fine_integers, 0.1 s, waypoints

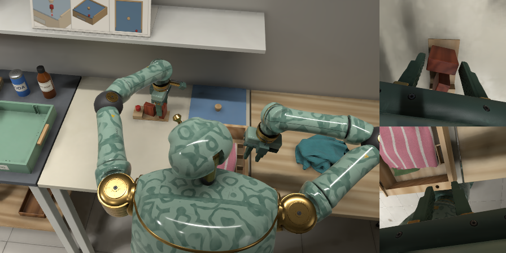R 359 -140 183, 1 20 -98, -1 -98 -20, 30. L 661 216 52, 0 1 -100, -98 18 0, 59. Base. Camera -399 2 1213, 64 6 -77, 11 -99 2
35946,-14021,18274,-29352,87,-127,2974,66150,21568,5219,-20067,24050,167,5856,0,0,0

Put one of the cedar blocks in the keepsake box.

35891,-14017,18282,-29415,96,-136,2974,66164,21558,5322,-20065,24042,148,4753,-1,-74,2
